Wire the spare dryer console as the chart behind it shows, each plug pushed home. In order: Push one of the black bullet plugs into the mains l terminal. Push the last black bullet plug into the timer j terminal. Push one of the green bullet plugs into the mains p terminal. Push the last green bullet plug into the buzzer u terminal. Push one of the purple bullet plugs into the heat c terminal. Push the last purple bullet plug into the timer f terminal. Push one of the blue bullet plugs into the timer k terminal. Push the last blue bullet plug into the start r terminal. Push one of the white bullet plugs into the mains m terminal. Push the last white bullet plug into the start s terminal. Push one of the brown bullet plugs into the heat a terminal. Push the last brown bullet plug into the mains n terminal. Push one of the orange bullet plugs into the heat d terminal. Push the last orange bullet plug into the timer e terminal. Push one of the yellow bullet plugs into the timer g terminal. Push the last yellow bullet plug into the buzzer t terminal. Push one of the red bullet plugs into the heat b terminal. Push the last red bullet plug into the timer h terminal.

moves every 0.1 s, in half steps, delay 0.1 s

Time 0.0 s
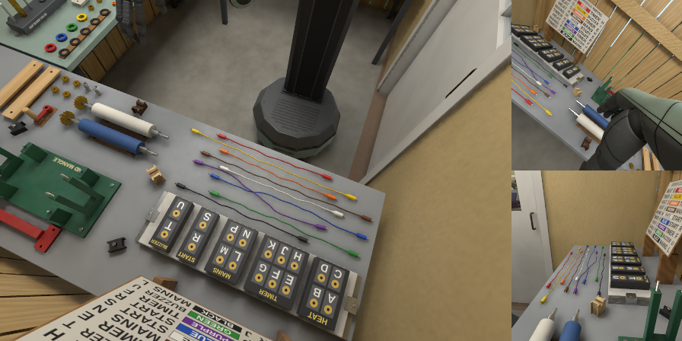C566 R429635427500600500467500406115t519487648i527625649m505626650r484626645e492638476

hold
B503500499
B510500497
B519500493
B529500489
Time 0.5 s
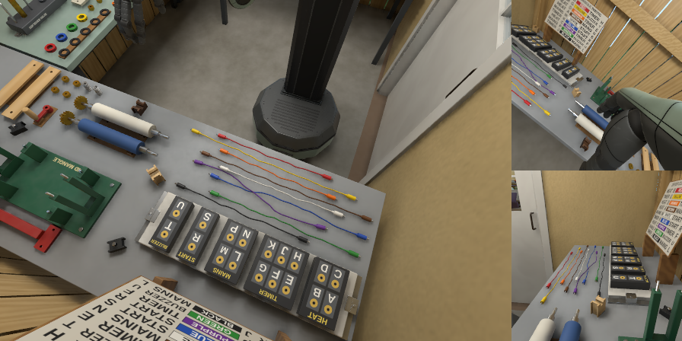C566 R427635425500600500466500406115t519487648i527625649m505626650r484626645e490638473

B537500486
B544499484
B550499482
B555499482
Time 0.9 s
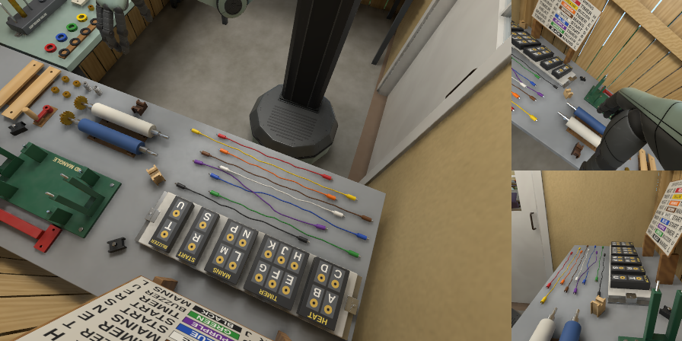C566 R415635415500600500461500408115t519487648i527625649m505626650r484626645e481638460

B557499481
R498502499 B559499479
B559499480
B557499481
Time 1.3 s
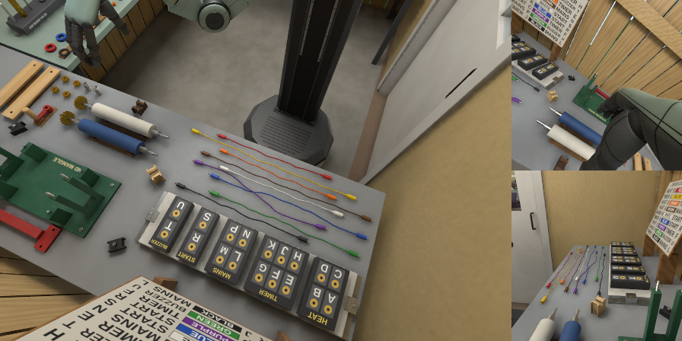C566 R399635400500600500456500410115t519487648i527625649m505626650r484626645e468638442

B552499482
R502498501 B547499483
B541499486
R502498501 B533499489
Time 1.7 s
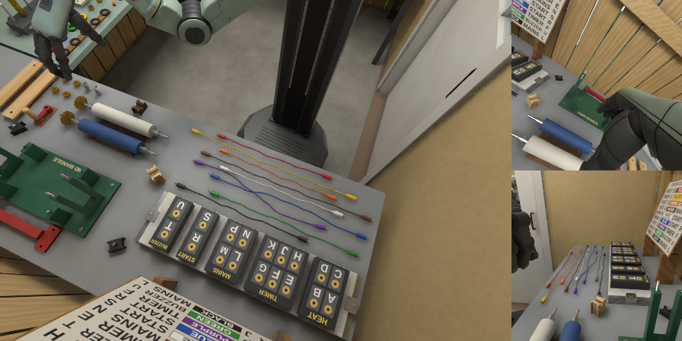C566 R384635389500600500450500413115t519487648i527625649m505626650r484626645e457638428

B525500492
B516500496
hold
hold
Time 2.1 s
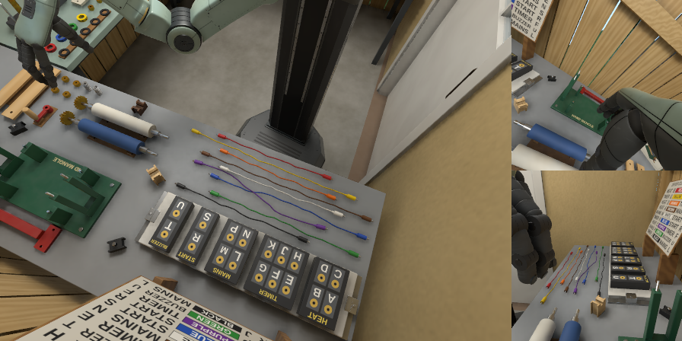C566 R381635386500600500449500414115t519487648i527625649m505626650r484626645e452638423

hold
hold
hold
hold
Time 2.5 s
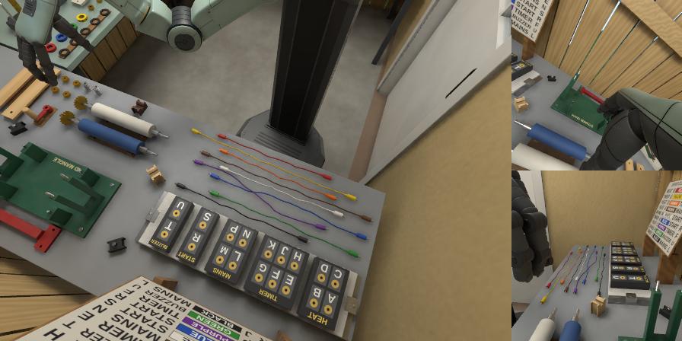C566 R381635386500600500449500414115t519487648i527625649m505626650r484626645e452638423

hold
hold
Rm500499500
Ri498500500m500482499r500490501
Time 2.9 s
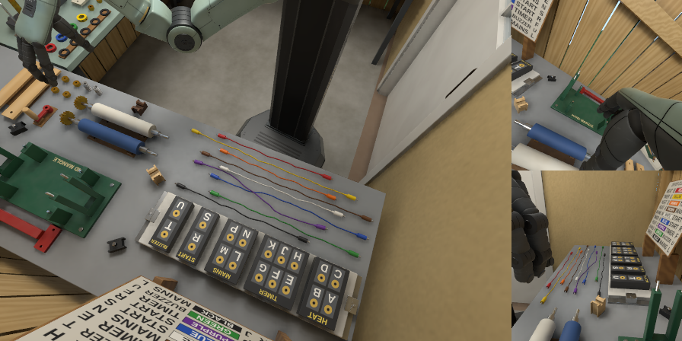C566 R381635387500600500449500414115t519487648i527625649m505625650r484626645e452638423

Ri495500500m500452485r500456495
Ri493500499m502435458r502426464
Rm503447444r503436441
Rm503474456r503467445
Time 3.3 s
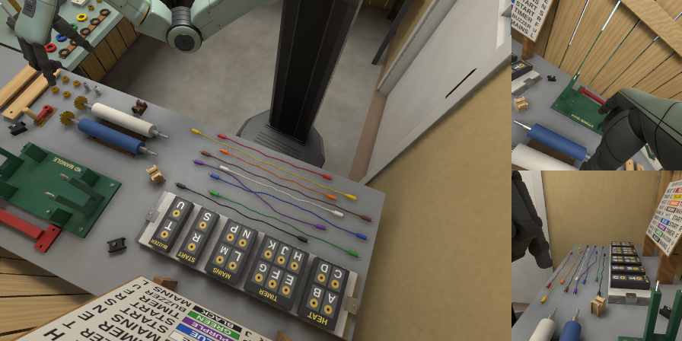C566 R381635387500600500449500414086t519487648i521625648m507559612r485554614e452638423

Rr501495468
Rm500499493r500500489
Rm500500498r500500495
hold
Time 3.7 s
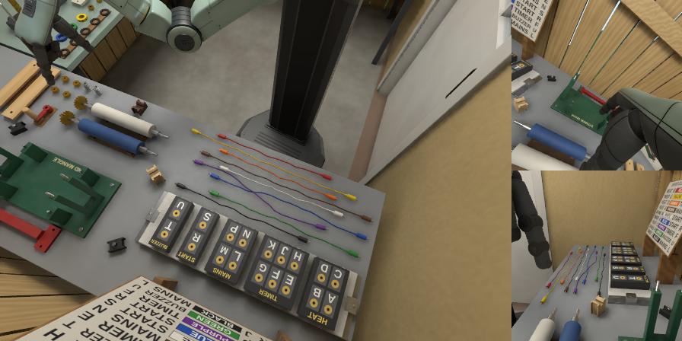C566 R381635386500600500449500414083t520487647i520625648m508552590r486548582e452638423

Rr500500498
hold
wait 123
R511504494497496501500t500501500i499495501
R524510487496490505500t500504501i499489502
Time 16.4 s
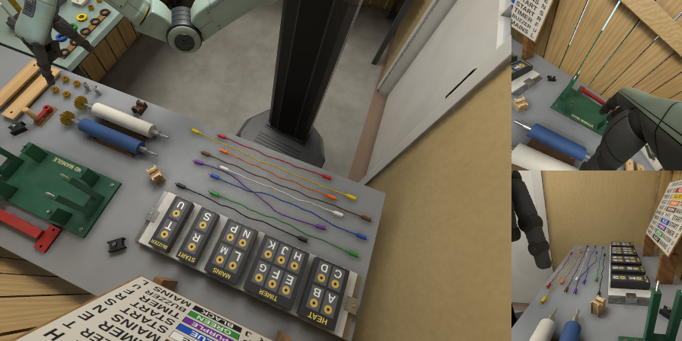C566 R382635386500600499450499413082t520487648i520624648m508552590r486548580e453639423

R541516477493482506500t500507501i500487501
R556522468490476507500t500509501i500487501
R565526463489472510500t500511500i500489500
R571530460486468511500t500511500i500489500
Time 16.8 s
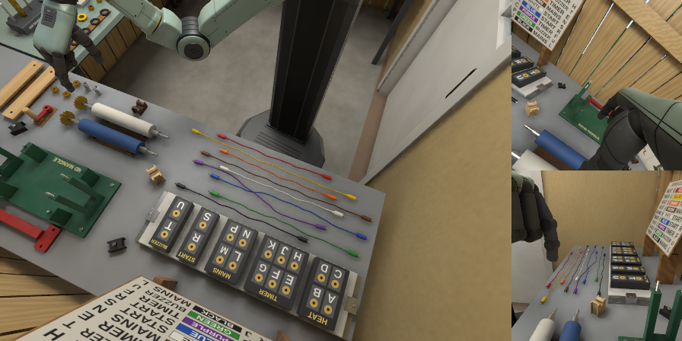C566 R393640379493599492466490406064t520497649i519608650m508552590r486548580e460648422

R574530459487466509500t500511500i500489500
R573530460487468509500t500511500i500489500
R573530460487468509500t500511500i500489500
R574532459487466509500t500511500i500489500
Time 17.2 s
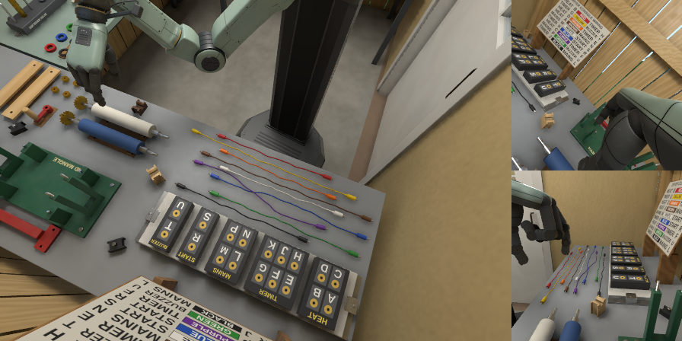C566 R409646370488597480492479403043t520511649i519594650m508552590r486548580e471659422

R574532459487466509500t500511500i501489500
R571530460485468509500t500511500i501489500
R571530460484468510500t500510500i501493500
R571532460486466511500t500510500i500495500
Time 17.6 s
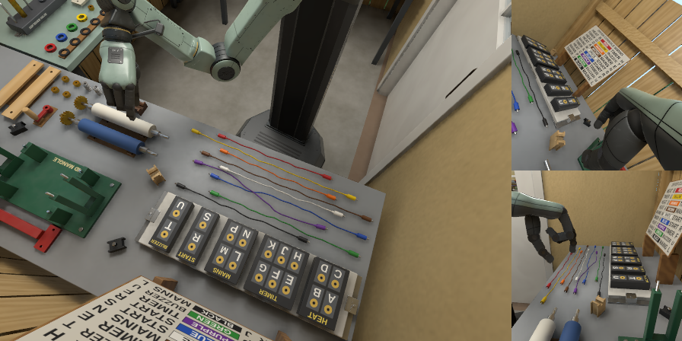C566 R425653360486593467518470406024t520524649i521581650m508552590r486548580e482667421

R572532458487466509500t500510500i500496500
R571530460487468509500t500503499i500495499
R571530460487468509500t501516496i503480495m500500497r500500497
R571530460487468509500t500501500i499500500m499500500r501500500
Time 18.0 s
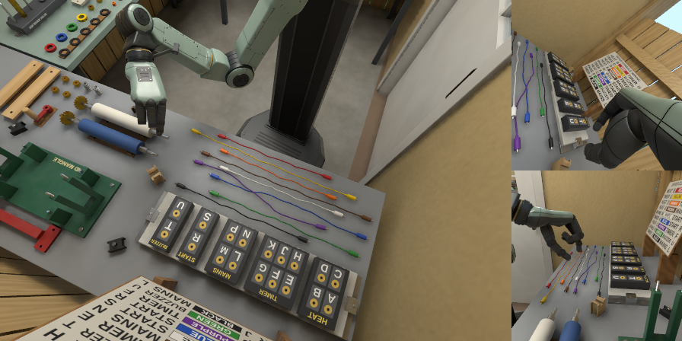C566 R443660349489588454546463419005t520537647i522568648m508552588r486548578e493673420

R569532459487468509500t499501501i499504501m500500501r500500501
R569532459486468511500t500504500i500500499m500500501r500500501
R569530459486468511500t500499501i500504501r500500501
R569530459487468509500i499503501
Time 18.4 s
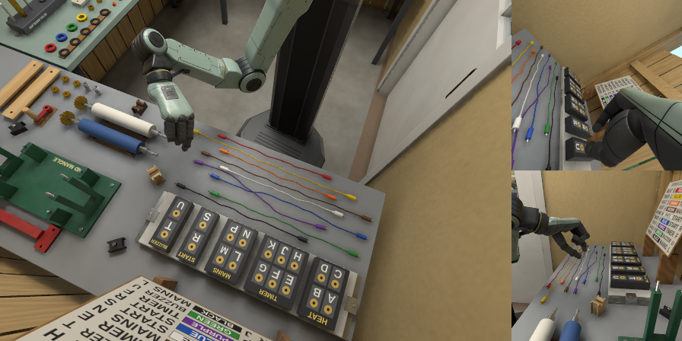C566 R459667339494582443567461437006t520538648i521573649m508552589r487548580e502677418

R568530461487468509500
R568530461487468509500
R569530459487468509500i500501500
R569532459486468511500
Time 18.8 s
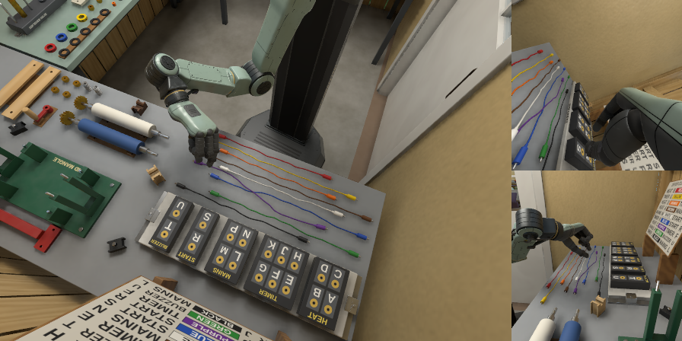C566 R475674330503575434583462460011t520535649i521577650m508552589r487548580e509679417

R567530458486468511500
R567530458487468509500
R569530459489468510500
R569530459488468512500
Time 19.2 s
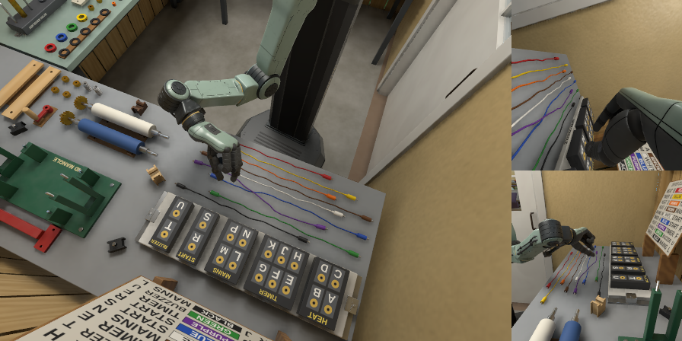C566 R489679321512570430593466482011t520535649i521577650m508552589r487548580e513680414

R567530458486468511500
R567530458487466509500
R567530458487468509500
R565530457486468511500
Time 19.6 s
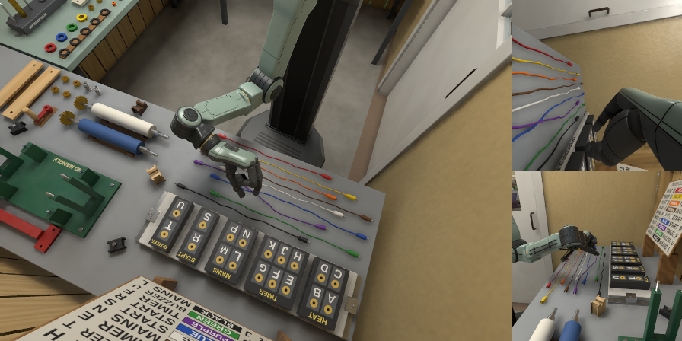C566 R505686312524564427596474509011t520535649i521577650m508552589r487548580e515679408

R567528458488468512500
R567528458488468512500
R568530456486468511500
R566530455487468509500
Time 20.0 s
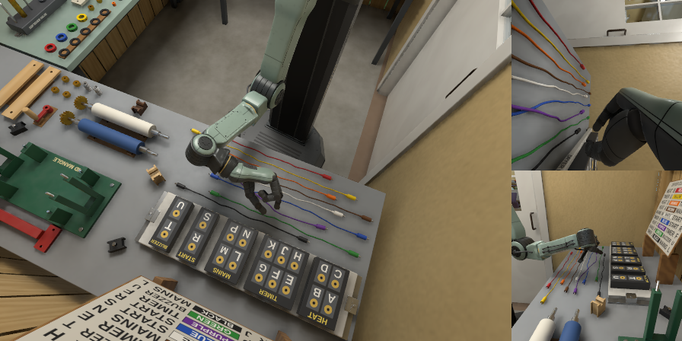C566 R521693302537559429592485535011t520535649i521577650m508552589r487548580e516677400

R565528457489470510500
R565528457488470512500
R560528459489474510500
R551524464492480507500
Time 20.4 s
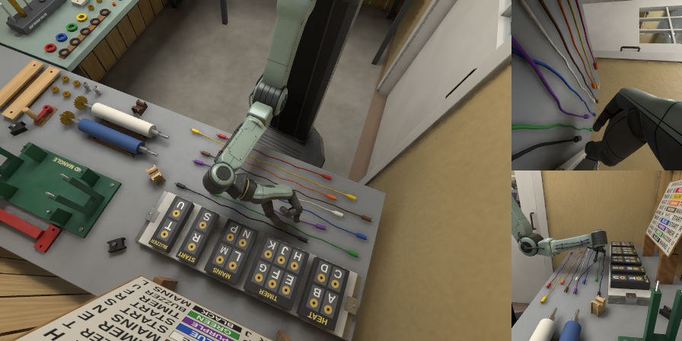C566 R536699293548556433583496556011t520535649i521577650m508552589r487548580e518673389

R534518474496488505500
R518512484497494503500
R507506494
hold
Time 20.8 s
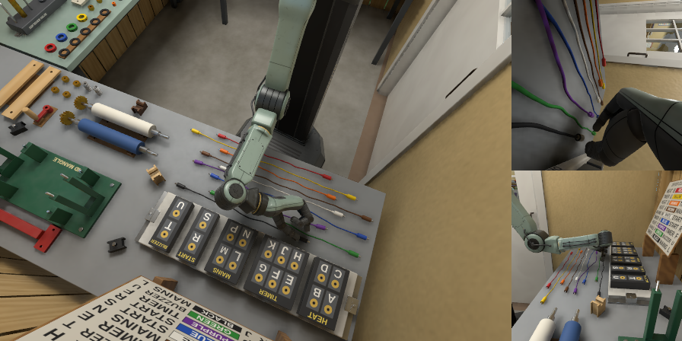C566 R541702289551556435579500562011t520535649i521577650m508552589r487548580e519670385

hold
R500498500
R501502498
R503514493
R508526486
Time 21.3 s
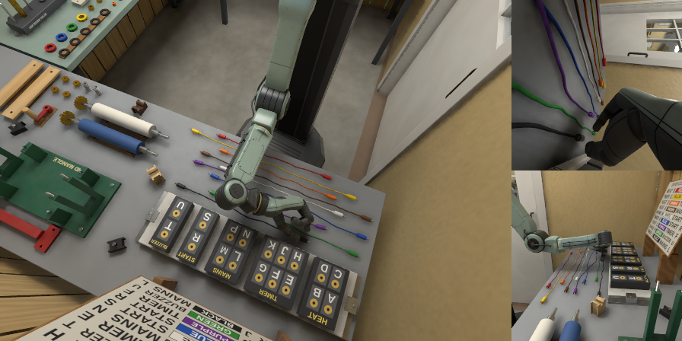C566 R541703288551556435579500561011t520535649i521577650m508552589r487548580e519670385

R510528492
R509526500
R505520502
R503514503
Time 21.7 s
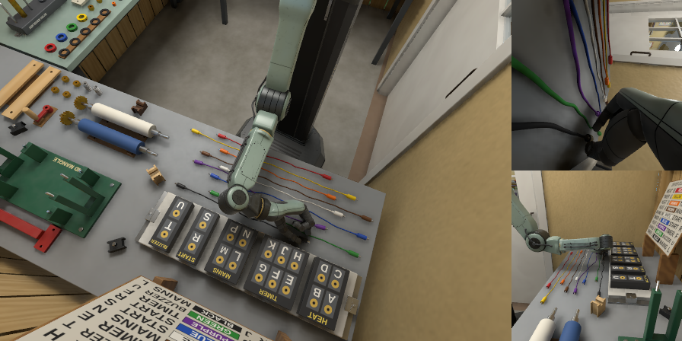C566 R543709287551556435579500562011t520535649i521577650m508552589r487548580e520670384

hold
hold
Ri500502501
hold
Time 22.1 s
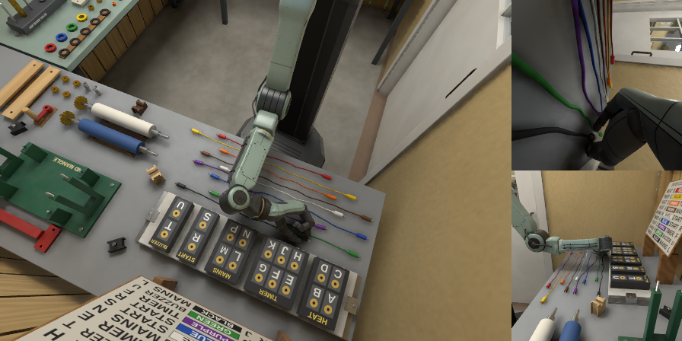C566 R543709287551555434579500561011t520535649i521576650m508552589r487548580e520670384

R501504503
R501502503i500503500m500500501
R502500501
hold
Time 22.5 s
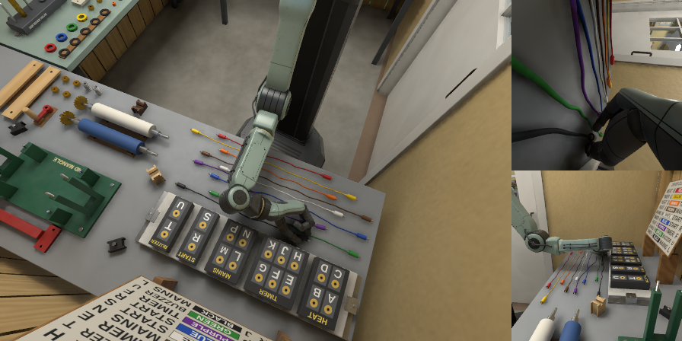C566 R543709287551556434579500561011t520535649i521578650m508552590r487548580e520670384

hold
hold
hold
hold
Rt500505500i500498500
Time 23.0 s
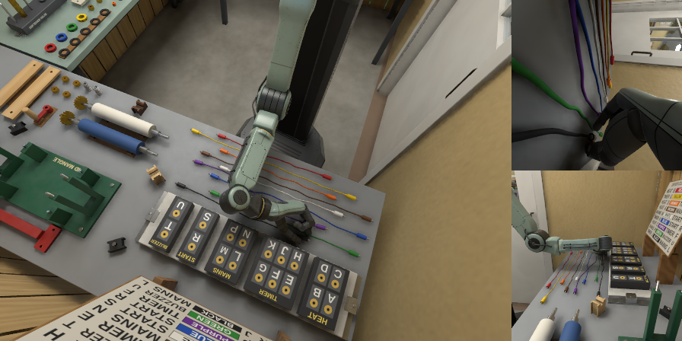C566 R543709287551556435579500561012t520535649i521579650m508552590r487548580e520670384

Rt500506500i500496500
Rt500506500
Rt500505500i501495500
Rt500505500i501495500
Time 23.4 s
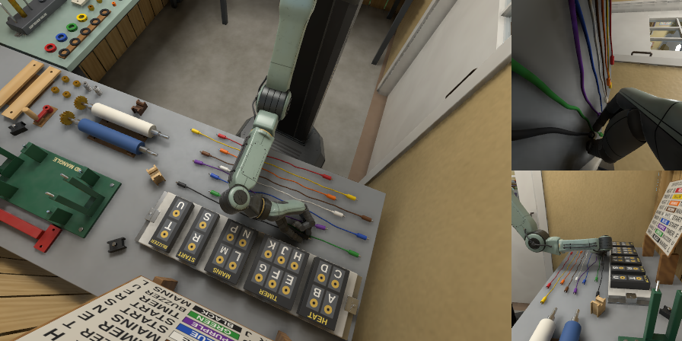C566 R543709287551556435579500561005t520540649i521576650m508552590r487548580e520670384

Rt500505500i501494500
Rt500502499i500497499
Rt500507498i501492498m500500498r500500498
Rt500508498i501491498m500499496r500500496
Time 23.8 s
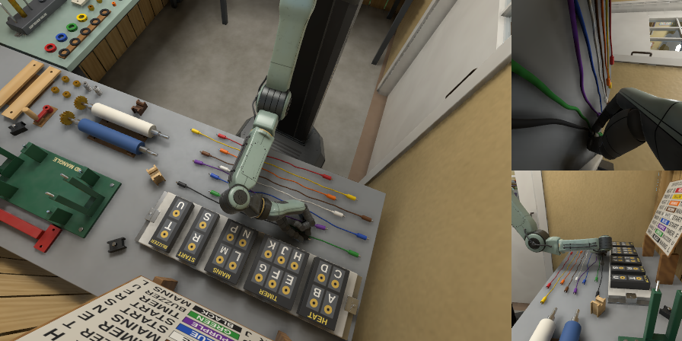C566 R543709287551556435579500561002t519543649i521574651m508553590r487548580e520670384

Rt500506499i501493499
Rm500500496r500500496
Rt501506498i501492498m500500496r500500497
R500502500t501507498i501491498m500500496r500501497
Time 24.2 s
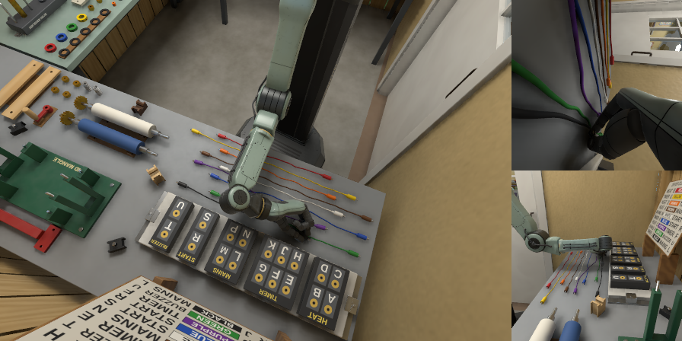C566 R543709287551556435579500561000t519544649i521573651m508552585r487548575e520670384

Rt501508498m500500496r500501497
Ri501491497m500500497r500501497
Rt501508498m500500497
R500500500t501509498i501490497m500501497r499501498
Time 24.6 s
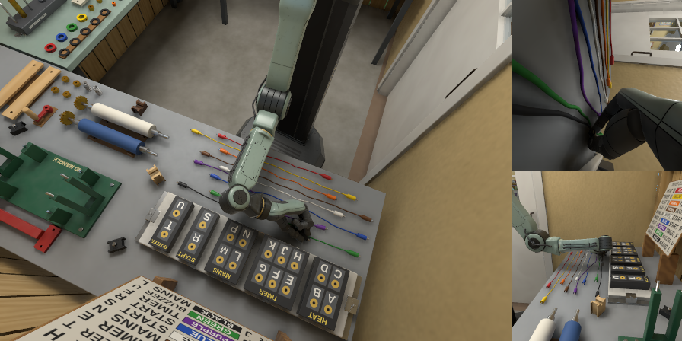C566 R543709287551556435579500561000t519544649i521573651m508552581r487549572e520670384

R500498500r499501498
R500490500t501507498i501491498
R500478500t501505498i501493498m500500501r500500501
R498470499500504500500m500500502
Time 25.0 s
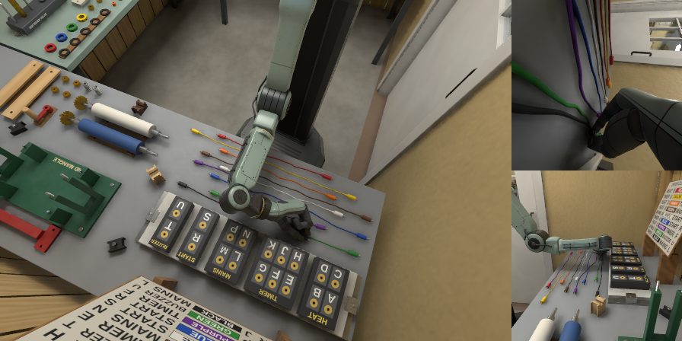C566 R543707287551556435579500561000t519545649i521573651m508553578r486550569e520670385

R497468501498510499500m500500503r500499503
R497470501497518497500
R495474502496526494500
R494478504494532493500
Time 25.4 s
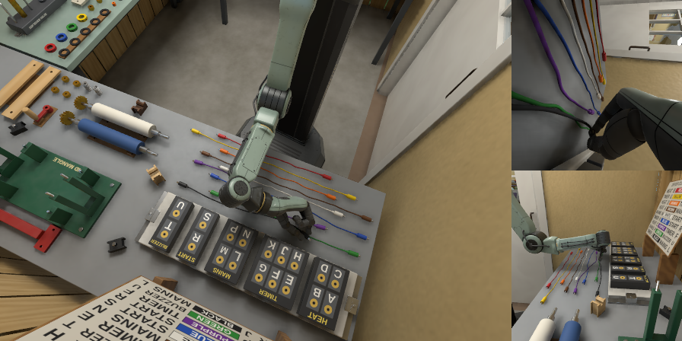C566 R542701287544555429585499553000t519544649i521573651m508553581r486550572e522674391

R494482504493534492500
R492482503493534492500t500507498i501492498
R492482503493536492500t500508498m500500499r500501499
R493484501493536492500t501509498i502491498
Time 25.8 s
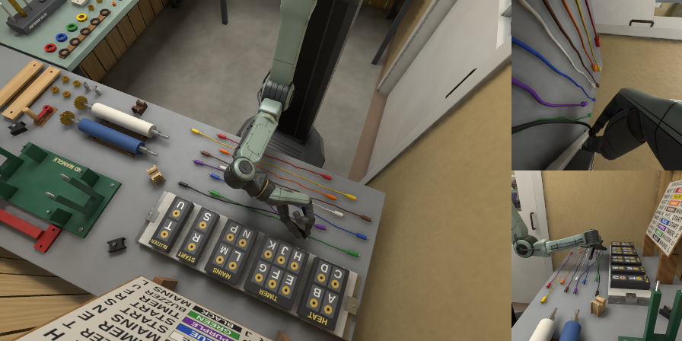C566 R540696287527549417596496529000t519544649i521573651m508553581r486549572e526680404

R493484501493536492500m500500498r500501498
R493484501493536492500m500500498
R495486502493536492500i501490497m500500498r500500498
R495488502493536492500
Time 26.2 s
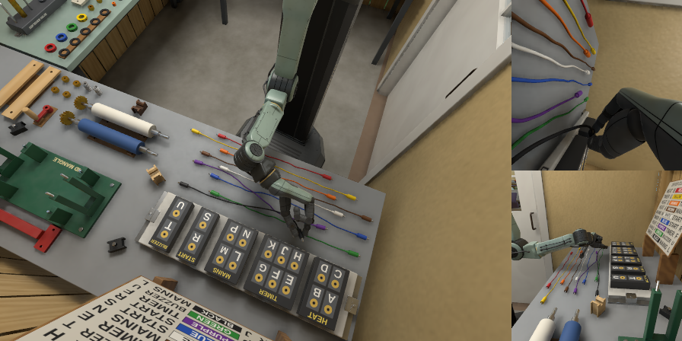C566 R537692287505544411600491502000t519545649i522573651m508553579r486551571e532683416

R496490500493536492500
R496496500494536493500
R494500499494536493500
R494502499494536495500
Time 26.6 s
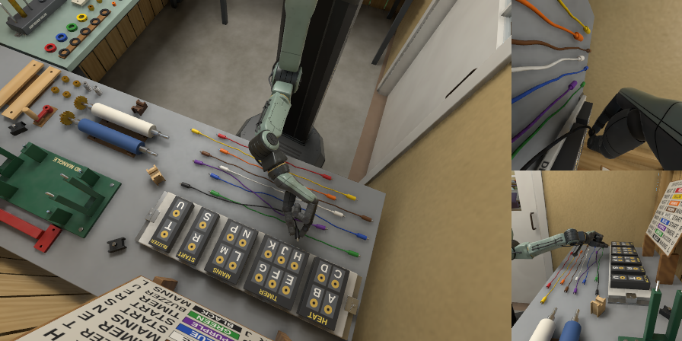C566 R535690287482541411595485474000t519545649i521573651m508553578r486550570e536684427

R494502499494536495500
R496500498494534493500
R496500498494528495500
R496502498495524496500
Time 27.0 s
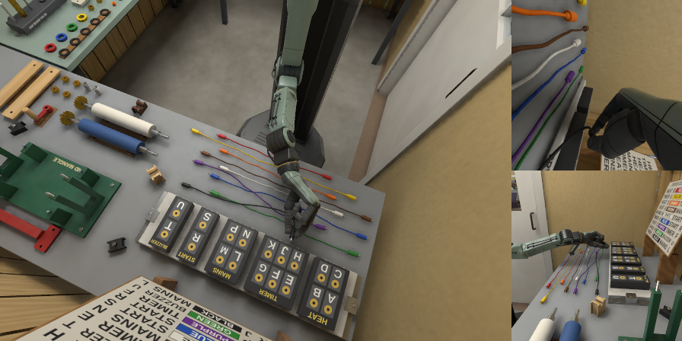C566 R533690287461539416585479451000t519545649i521573651m508553578r486550569e537685433

R496504498497522497500t501506498i501493498
R498502499497520497500m500500501r500500502
R498500499497516497500m500500502
R498500499497516497500m500500503r500499503
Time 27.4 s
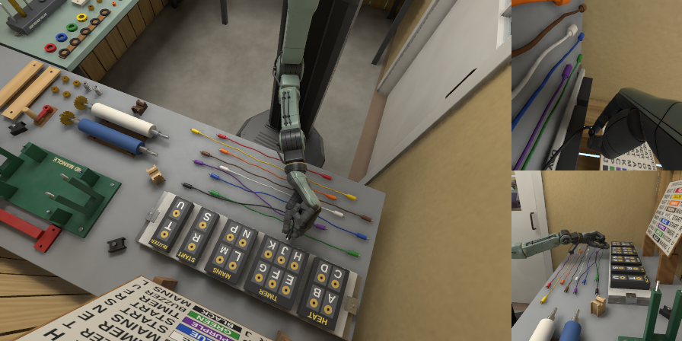C566 R531690287450538422575475439000t520544649i521573651m508553579r486550570e538685434

R496500498497516497500
R496500498497516497500
R496500498497516497500
R496500498496516498500
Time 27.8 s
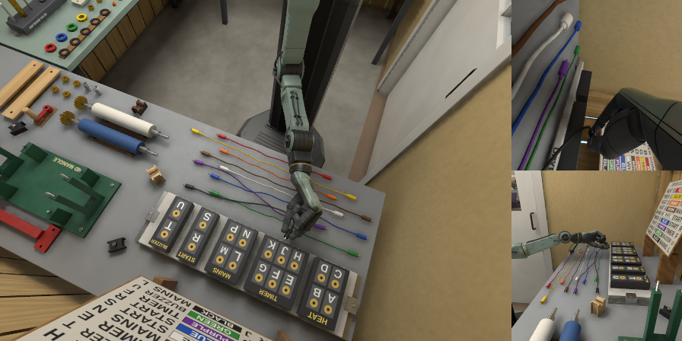C566 R530691287442538428566472431000t520544649i521573651m508553581r486549573e538685433

R496500498496518498500
R496500498497520497500
R495498498498522495500
R495498496496524494500
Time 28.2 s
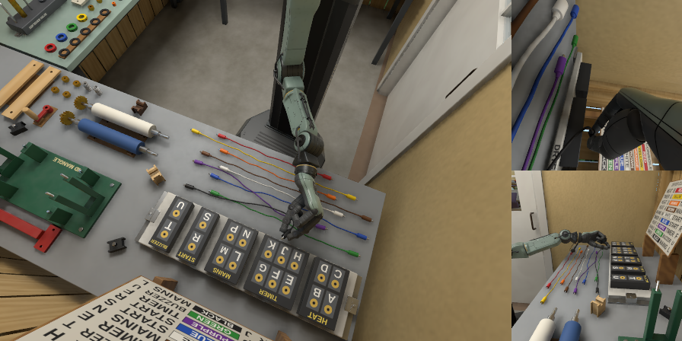C566 R529691287433538436555469423000t520544649i521573651m508553581r486549573e538685431

R494500495495528496500
R491500496494534495500
R492498494494536493500
R492498494494536493500
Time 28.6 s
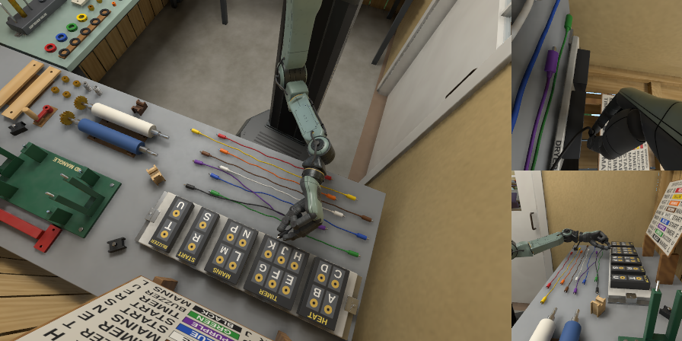C566 R527691287422539452535463414000t520544649i521573651m508553581r486549573e540684423

R491500496494536493500t500507498i501492498
R491500496494536493500t500508498r500500499
R490498493494536493500i501491498m500500499r500501499
R490498493495536491500t501509498m500500498r500501498
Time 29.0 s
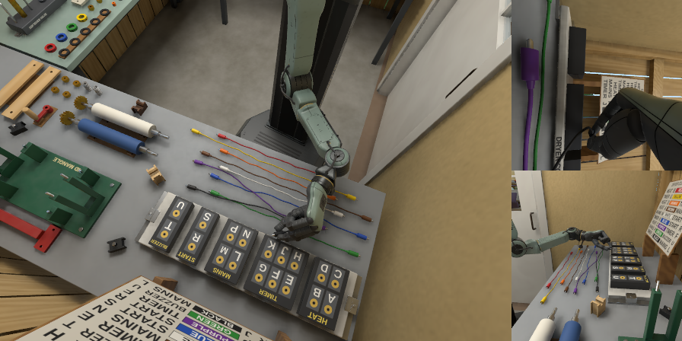C566 R524690286413542473508457410000t519544649i521573651m508553581r486549572e545682411

R490500493495536491500i501490497m500500497r500501498
R490500493496536494500
R488500492496534494500
R488502492496532494500
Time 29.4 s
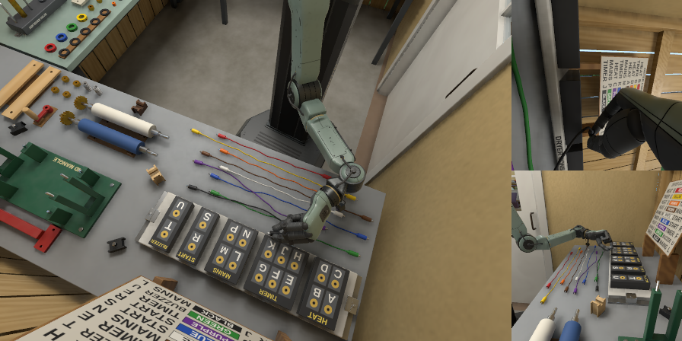C566 R522691286411546495481454413000t519544649i521572651m508553579r486551570e550677397

R490506493496524494500
R493510492498516495500
R496510494t501507498i501493498
R498508495500502500500t501506498i501494498m500500501r500500501
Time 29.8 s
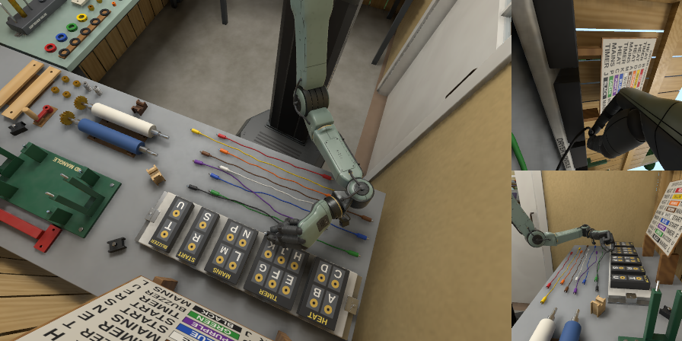C566 R520692285413549508465453419000t519544649i521572651m508553579r486551570e552673389

R499506497m500500502
Ri501493498m500499503r500499502
R500500500
hold
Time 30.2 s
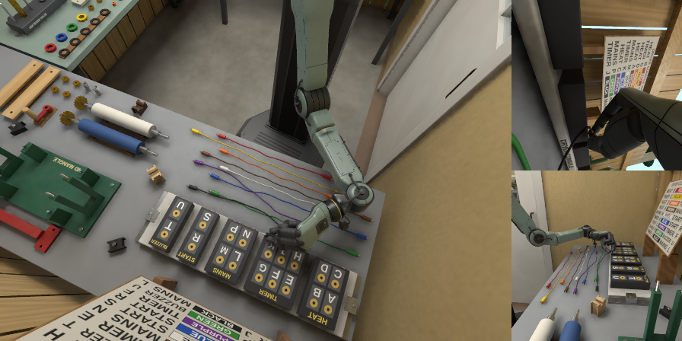C566 R519693284413549509465453419000t520544649i521573651m508552581r486550572e552673389

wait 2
R500502500
R500504500t500505499i501494499m500500501r500500501
R500504500t500504499m500500502r500500502
R500504500
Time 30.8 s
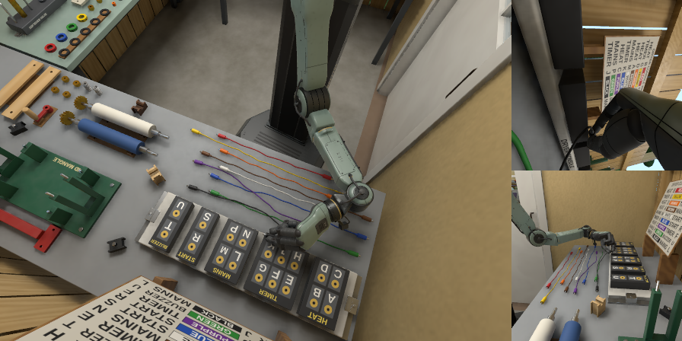C566 R519694284413549509465453419000t519545649i521573651m508552582r486550573e552673389

R500504500502500501500i501494498m500500502r500499502
R500506500t501503499m499500502r501499502
R500508500
R500508500500502500500i501494499m500500502r500500502
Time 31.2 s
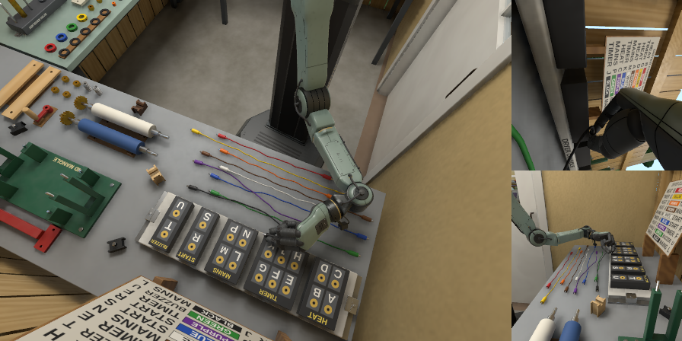C566 R519694284413549509465453419000t519545649i521574651m508552585r487549575e552673388

hold
R500506500502500501500
Rt501502500m500500501
hold
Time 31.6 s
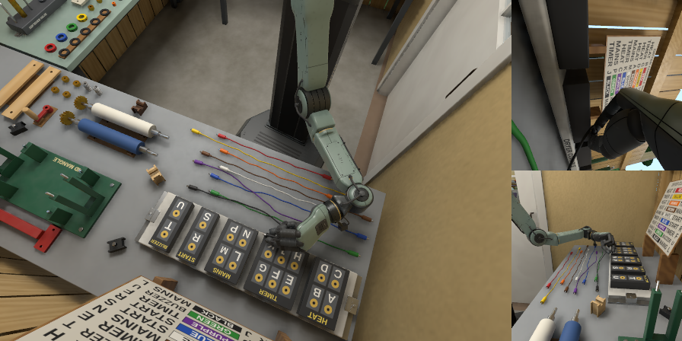C566 R519695284413548509465453419000t519546649i521575652m508552586r486549577e552673388

hold
R501502503
R501498503t502505499i502489497
R501488507499500497500t502510497i502484495m500500498r500500498
